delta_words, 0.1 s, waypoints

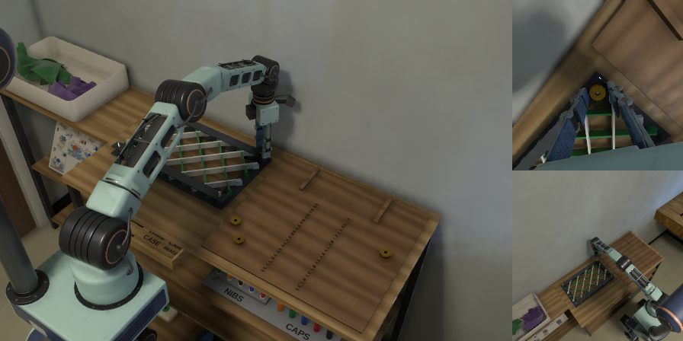R 19 1086 1299, 0 100 0, 38 0 -92, 38. Base. Camera 1147, 0 67 74, 100 0 0

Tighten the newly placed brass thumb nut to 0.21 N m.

R left 1 away 1 tipaway 0 B500499500
